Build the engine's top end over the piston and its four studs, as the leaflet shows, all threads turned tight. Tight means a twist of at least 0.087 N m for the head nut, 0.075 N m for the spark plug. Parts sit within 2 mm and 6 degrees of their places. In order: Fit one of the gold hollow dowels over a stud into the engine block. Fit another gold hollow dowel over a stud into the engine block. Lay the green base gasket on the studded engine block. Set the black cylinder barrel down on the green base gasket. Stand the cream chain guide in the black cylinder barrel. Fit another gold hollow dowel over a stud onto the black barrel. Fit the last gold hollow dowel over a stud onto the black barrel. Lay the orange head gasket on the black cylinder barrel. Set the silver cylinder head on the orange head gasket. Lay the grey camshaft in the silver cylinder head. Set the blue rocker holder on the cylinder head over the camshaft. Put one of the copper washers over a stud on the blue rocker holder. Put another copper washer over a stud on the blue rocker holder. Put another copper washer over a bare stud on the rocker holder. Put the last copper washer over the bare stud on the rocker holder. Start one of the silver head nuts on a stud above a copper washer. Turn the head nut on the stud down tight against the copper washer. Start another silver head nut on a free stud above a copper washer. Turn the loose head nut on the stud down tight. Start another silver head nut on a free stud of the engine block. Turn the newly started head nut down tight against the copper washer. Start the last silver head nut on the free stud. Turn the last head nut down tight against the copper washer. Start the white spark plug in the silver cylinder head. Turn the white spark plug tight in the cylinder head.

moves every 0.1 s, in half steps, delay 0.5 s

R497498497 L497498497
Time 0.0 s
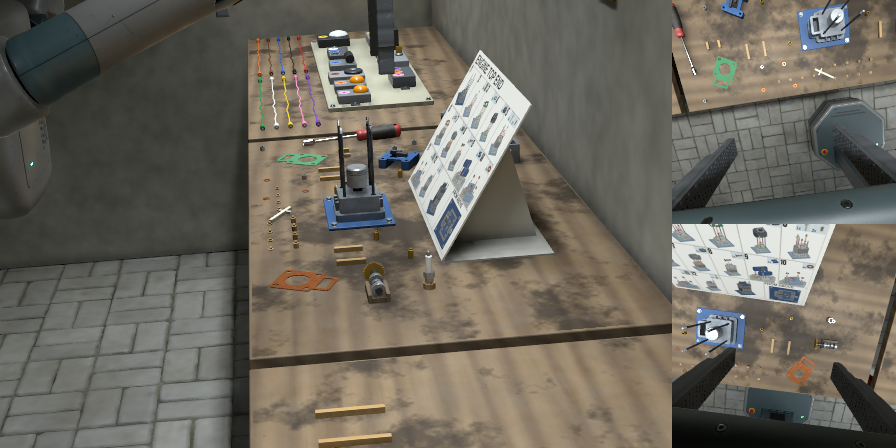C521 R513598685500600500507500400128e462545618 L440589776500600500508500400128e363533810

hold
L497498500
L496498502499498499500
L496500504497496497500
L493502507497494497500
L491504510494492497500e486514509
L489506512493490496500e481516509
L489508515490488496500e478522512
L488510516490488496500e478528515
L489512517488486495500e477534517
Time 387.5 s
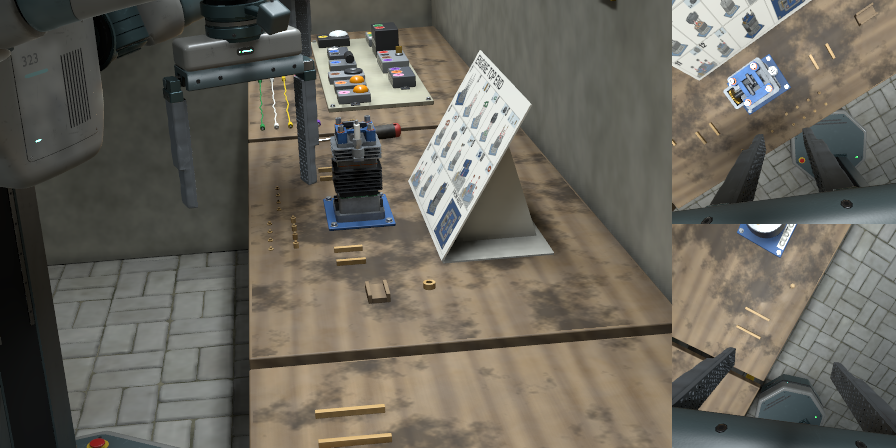C521 R472598535500600501409500458128e392550556 L477604728500600500466500406050e478565808

hold
hold
hold
hold
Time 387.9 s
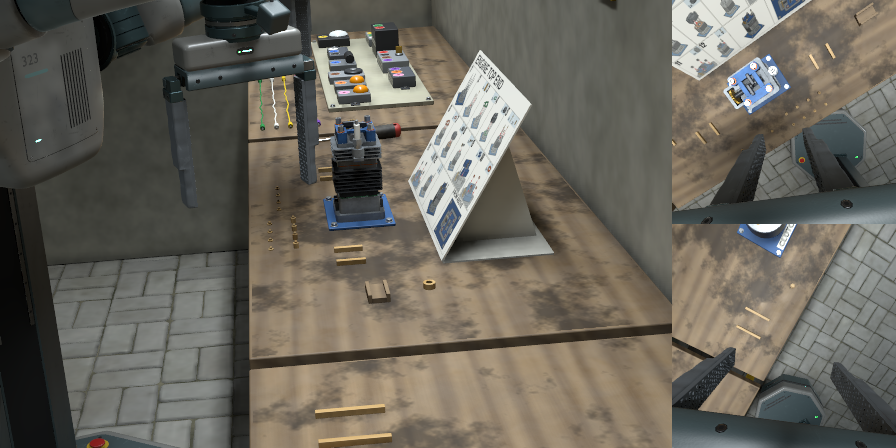C521 R472598535500600501409500458128e392550556 L477604728500600500466500406050e478565808

done
